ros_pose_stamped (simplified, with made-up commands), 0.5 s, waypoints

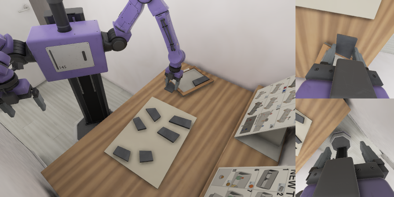R 446 -155 1073, 0 0 -100, 0 -100 0, 94. L 261 527 854, 1 -1 -100, -79 -61 0, 54. Base. Camera 953 143 1564, -65 21 -73, 30 95 2
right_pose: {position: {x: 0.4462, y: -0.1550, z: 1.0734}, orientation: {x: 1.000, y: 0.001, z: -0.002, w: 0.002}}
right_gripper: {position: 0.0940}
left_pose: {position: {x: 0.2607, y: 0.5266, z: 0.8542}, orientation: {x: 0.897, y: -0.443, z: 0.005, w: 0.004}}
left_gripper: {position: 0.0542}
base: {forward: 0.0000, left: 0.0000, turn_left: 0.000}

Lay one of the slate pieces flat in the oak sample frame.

right_pose: {position: {x: 0.4461, y: -0.1554, z: 1.0734}, orientation: {x: 1.000, y: 0.001, z: -0.002, w: 0.001}}
left_pose: {position: {x: 0.1618, y: 0.6104, z: 0.8412}, orientation: {x: 0.812, y: -0.583, z: 0.001, w: -0.001}}
left_gripper: {position: 0.0442}
base: {forward: 0.0001, left: 0.0000, turn_left: -0.001}
